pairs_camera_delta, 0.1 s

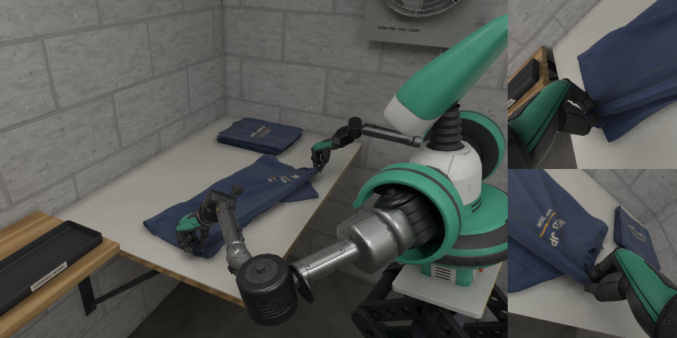R 248 -3 1532, -6 87 49, -81 -33 49, 0, tips 16 40 125, 22 52 126, 2 55 129, -13 47 121, -27 49 110. L -161 216 1144, 0 87 50, 84 27 -47, 0, tips 17 -40 124, 21 -55 126, 5 -53 125, -13 -47 122, -28 -49 109. Base. Camera 1563, 1 -88 -47

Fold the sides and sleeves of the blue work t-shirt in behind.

R: position x=+6 y=-2 z=-5 rotation rx=-0.2 ry=+0.5 rz=-0.5 thumb thumb_x=+5 thumb_y=+42 thumb_z=-25 index index_x=-4 index_y=-27 index_z=-14 middle middle_x=+3 middle_y=-20 middle_z=-11 ring ring_x=+0 ring_y=+0 ring_z=+0 little little_x=+0 little_y=+1 little_z=+0 | L: position x=+2 y=+0 z=-2 rotation rx=+0.1 ry=-0.1 rz=+0.1 thumb thumb_x=+4 thumb_y=-38 thumb_z=-22 index index_x=-2 index_y=+24 index_z=-12 middle middle_x=+0 middle_y=+11 middle_z=-6 ring ring_x=+0 ring_y=+0 ring_z=+0 little little_x=+0 little_y=+0 little_z=+0 | base forward=+0 left=+0 turn_left=+0.0
